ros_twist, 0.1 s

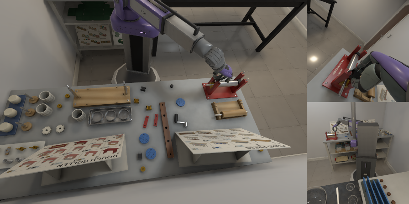R 424 625 1025, -3 7 -100, -23 97 7, 20, tips 15 28 122, 21 62 123, 4 64 123, -13 83 120, -28 84 106. Base. Camera 992 273 1705, -44 -1 -90, -16 98 7

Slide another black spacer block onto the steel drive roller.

twist: {linear: {x: -0.002, y: 0.001, z: -0.038}, angular: {x: -0.22, y: -0.04, z: 0.00}}
gripper: {position: 0.005}
thumb: {thumb_x: 0.000, thumb_y: 0.000, thumb_z: 0.000}
index: {index_x: 0.000, index_y: 0.000, index_z: 0.000}
middle: {middle_x: 0.000, middle_y: 0.000, middle_z: 0.000}
ring: {ring_x: 0.000, ring_y: 0.000, ring_z: 0.000}
little: {little_x: 0.000, little_y: 0.000, little_z: 0.000}
cmd_vel: {linear: {x: 0.000, y: 0.000}, angular: {z: 0.00}}
